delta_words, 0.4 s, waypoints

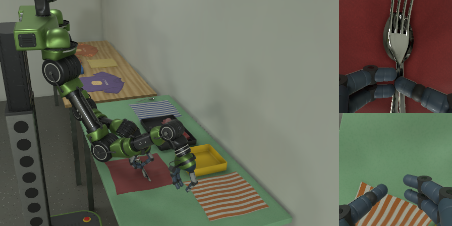R 82 870 1170, 0 100 0, -77 0 64, 22, tips 0 -20 145, 12 19 147, -12 19 147. L -110 995 1485, -3 100 8, 96 0 28, 0, tips 0 8 128, 12 -7 130, -12 -7 130. Base. Camera 1014, 1 43 90, 100 -3 0

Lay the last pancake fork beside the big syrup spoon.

R away 1 close 1t500500500i500499499m500500500 L down 1 away 1t500497498i500502499m500503498 B500501500
